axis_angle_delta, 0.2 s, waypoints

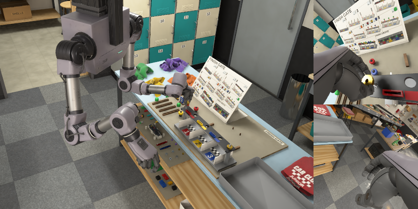R 481 -330 324, 0 0 -100, 100 0 0, 43, tips 15 18 124, 23 76 125, 5 76 125, -11 40 65, -27 38 59. L 349 350 193, 1 1 -100, -1 -100 -1, 21, tips 15 -28 124, 22 -64 125, 5 -65 125, -12 -43 56, -28 -40 51. Base. Camera 907 -1070 1203, -39 73 -57, 87 50 4

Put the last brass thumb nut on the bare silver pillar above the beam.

right position: 0.0 0.0 0.0; gripper: 4.2; thumb: 0.0 0.0 0.0; index: 0.0 0.1 0.0; middle: 0.0 0.0 0.0; ring: 0.0 0.0 0.0; little: 0.0 0.0 0.0
left position: 0.0 0.0 -0.5; rotation: -0.15 -0.99 -0.07 0.6; gripper: 0.6; thumb: 0.2 -1.4 -0.4; index: -0.1 0.7 -0.2; middle: 0.0 0.6 -0.2; ring: 0.0 0.1 0.1; little: 0.0 0.0 0.0
